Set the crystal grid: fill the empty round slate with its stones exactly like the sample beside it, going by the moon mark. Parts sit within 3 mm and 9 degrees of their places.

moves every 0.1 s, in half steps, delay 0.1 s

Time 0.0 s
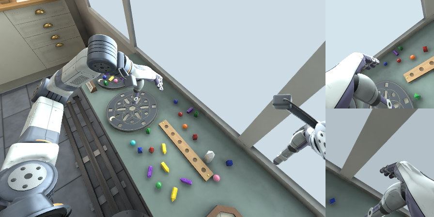C553 R583594288500600500581500559096t515488623i521606624m504606625r487607622l472604602e572581199 L484601345500600500419500441096t515512623i521394624m504394625r488393622l472396602e396599342

hold
R500496500 L500496500
R500486500e500486500 L500486500e500486500
R500472500e500472500 L500472500e498470499
R500458500e500458500 L500458500e500458500
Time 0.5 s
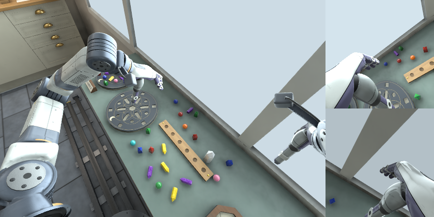C553 R584591289500600500581500559096t515488623i521606624m504606625r487607622l472604602e572578199 L484598345500600500419500441096t515512623i521394624m504394625r488393622l472396602e396596342

R498448499e499452502 L500448500e506456502
R500444500e499448502 L500444500e509456504
R500450500e500452500 L500450500e506454502
R500458500e500458500 L500458500e500458500
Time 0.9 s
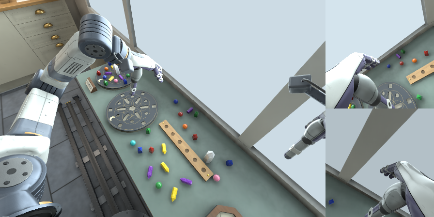C553 R583581288500600500581500559096t515488623i521606624m504606625r487607622l472604602e572568199 L484588345500600500419500441096t515512623i521394624m504394625r488393622l472396602e398587343

R500460500e500460500 L500460500e500460500
R500458500e500458500 L500458500e500458500
R500458500e500458500 L500456500e500456500
R500458500e500458500 L500458500e498456499
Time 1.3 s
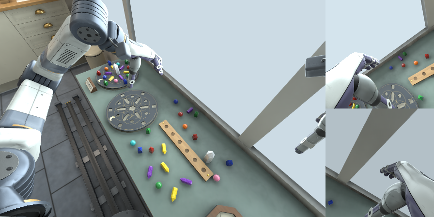C553 R583572288500600500581500559096t515488623i521606624m504606625r487607622l472604602e572560199 L484579345500600500419500441096t515512623i521394624m504394625r488393622l472396602e398579343

R500460500e500458500 L500460500e498458499
R500460500e500460500 L500462500e498460499
R500460500e500460500 L500460500e500460500
R500460500e500460500 L500460500e498460499
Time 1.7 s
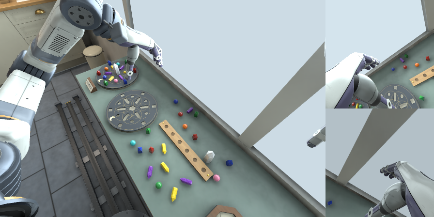C553 R583564288500600500581500559096t515488623i521606624m504606625r487607622l472604602e572552199 L484571345500600500419500441096t515512623i521394624m504394625r488393622l472396602e397570343

R500466500e501462498 L500466500e493456497
R500478500e501472496 L500478500e489464496
hold
hold
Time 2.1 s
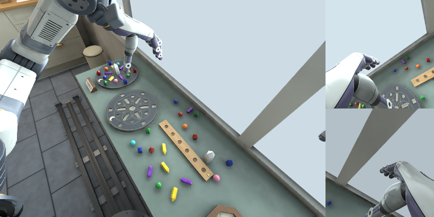C553 R583559288500600500581500559096t515488623i521606624m504606625r487607622l472604602e572546199 L484566345500600500419500441096t515512623i521394624m504394625r488393622l472396602e396563342

hold
hold
hold
hold
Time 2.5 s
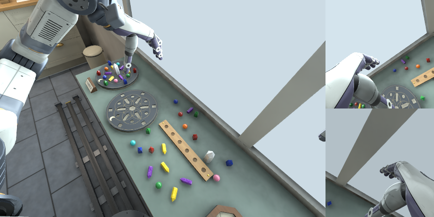C553 R583559288500600500581500559096t515488623i521606624m504606625r487607622l472604602e572546199 L484566345500600500419500441096t515512623i521394624m504394625r488393622l472396602e396564342

Lm500503500
Li498500500m500520498r500513502l500503502
Li496500500m500547483r500540494l502524507
Li495500500m502556459r502562468l506556494
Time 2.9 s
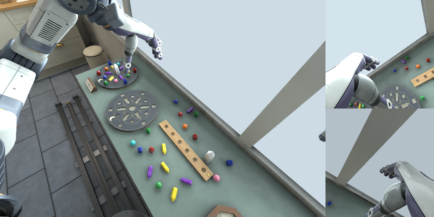C553 R583559288500600500581500559096t515488623i521606624m504606625r487607622l472604602e572546199 L484566345500600500419500441092t515512623i519394624m504416622r487409623l472402605e396564342

Lm502541454r502552450l507562465
Li498500500m502517466r502526453l504540454
Lr501505473l502511463
Ll500499487
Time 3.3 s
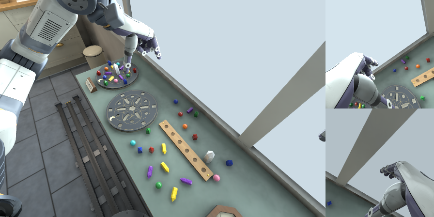C553 R583559288500600500581500559096t515488623i521606624m504606625r487607622l472604602e572546199 L484566345500600500419500441072t515512623i516395624m506457575r490460568l478462563e396564342

Ll501500497
L503502499r500500499l501500498
L507508498502502501500r500500499
L519520494l500499498e514504503
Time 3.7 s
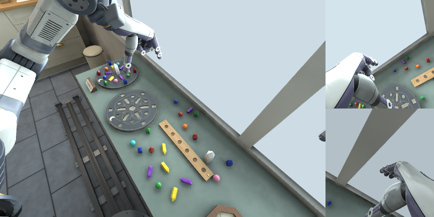C553 R583559288500600500581500559096t515488623i521606624m504606625r487607622l472604602e572546199 L485567345500600501419500442072t515512623i516394624m506457575r490460566l479462561e397564342

L531532491503506503500e521508506
L542546486505508504500e529512507
L551556479507512505500e533516508
R500500500 L559566469509516504500e538518508
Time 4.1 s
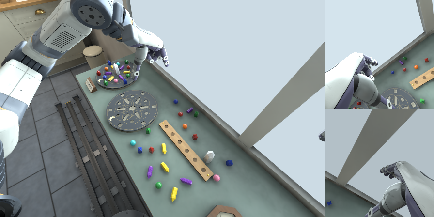C553 R583559288500600500581500559096t515488623i521606624m504606625r487607622l472604602e572546199 L492575342497600504416500446072t515512623i516394624m506457575r490460566l479461560e402567343

L564572460511518504500e546518509
L567578448513522505500e548518510
L568580438514526503500e557518507
L566580429516530504500e557516507
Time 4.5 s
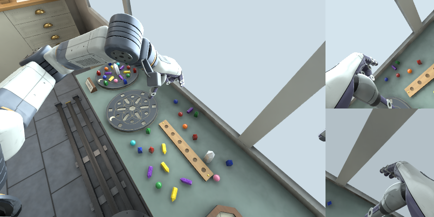C553 R583559288500600500581500559096t515488623i521606624m504606625r487607622l472604602e572546199 L507593331495599514408501462072t515512623i516394624m506457575r490460566l479461560e412570345

L558578421516532502500e556516504
L549576416515534501500e557510502
L541572415515534501500e555508502
L533566414513534501500e554506499
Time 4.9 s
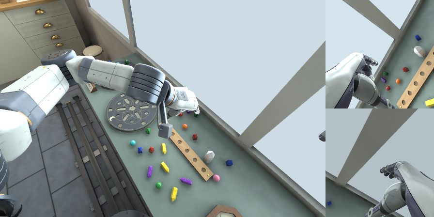C553 R583559288500600500581500559096t515488623i521606624m504606625r487607622l472604602e572546199 L517608314498597526401502485072t515512623i516394624m506457575r490460566l479461560e424573346

L525560418511534498500e548504497
L515550427511530498500e539502500
L507542436509526499500e535502498
L504532450506522500500e529500498
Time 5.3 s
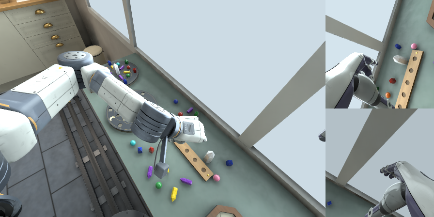C553 R583559288500600500581500559096t515488623i521606624m504606625r487607622l472604602e572546199 L520616302504595532400504503072t515512623i516394624m506457575r490460566l479461560e433573345

L502526462504516500500e520500499
L500514478503510499500
L500506489
hold
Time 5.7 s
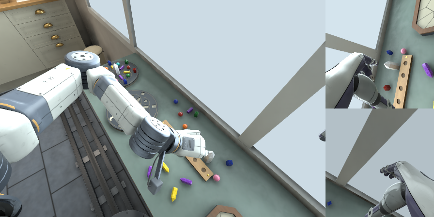C553 R583559288500600500581500559096t515488623i521606624m504606625r487607622l472604602e572546199 L520620296507594534401504511072t515512623i516394624m506457575r490460566l479461560e436573345

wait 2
L501500496t500491502i500509502
L502500490500502500500t500488501i500511501
L503504480500504500500t500488501i500512501
L503510471500506500500t500490498i500511494
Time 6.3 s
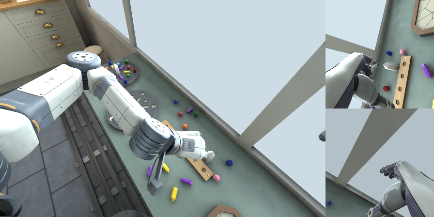C553 R583559288500600500581500559096t515488623i521606624m504606625r487607622l472604602e572546199 L521620295508594534401504512057t515503625i516404625m506457575r490460566l479461560e438574344

L502520462500506500500t500490493i500513487
L499530459500506500500t500488485i500513483
L496542455500508500500t501489484i501510487
L493550457500508500500t501490488i500503494
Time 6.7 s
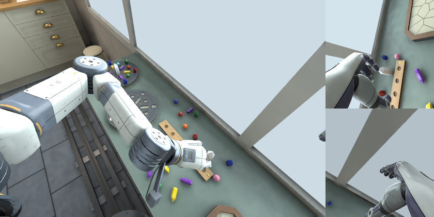C553 R583559288500600500581500559096t515488623i521606624m504606625r487607622l472604602e572546199 L521625288509594533401504516034t516488615i516421611m506457575r490460566l479461560e442579342

L490556460500508500500t500495495i500503499e515534484
L485560460500508500500t500497498i500503500
L480562462500508500500t500497499i500503499m500500499l500500499
L476562463500508500500t500491498i501508497m500500497r500500498l500500498
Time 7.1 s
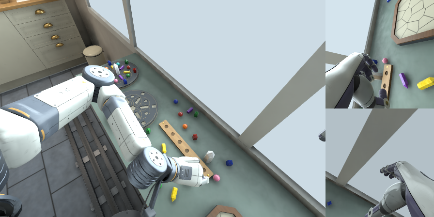C553 R583559288500600500581500559096t515488623i521606624m504606625r487607622l472604602e572546199 L518638278511594533403504523025t516481606i516426608m506457575r490460566l478461560e444587339

L470560465500508500500t500498499i500503499m500500499r500500499l500500499
L470556467500508500500t501494499i501507499m500500498r500500498l501500498
L469548473500506500500t500504501i499496502m500500501r500500501l501500501e487524489
L474540479500506500500
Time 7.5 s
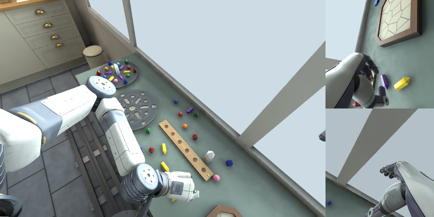C553 R583559288500600500581500559096t515488623i521606624m504606625r487607622l472604602e572546199 L513648272513594532404504527016t517476605i517432606m506457573r490460565l479461558e441594336

L480530486m500500502
L486522491500502500500
hold
hold
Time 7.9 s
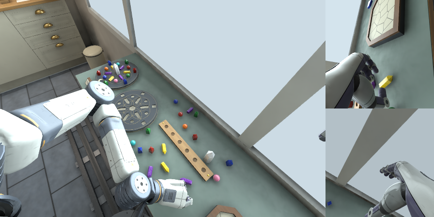C553 R583559288500600500581500559096t515488623i521606624m504606625r487607622l472604602e572546199 L509653270513594532404504529023t516480606i516427608m506457574r490460566l479461559e440597334

hold
L501514503t501495500i501504500
L503526503t501495499i501505498m500500499r500500499l500500499
L503530503t501496500i501504500m500499500r500500501l500500501
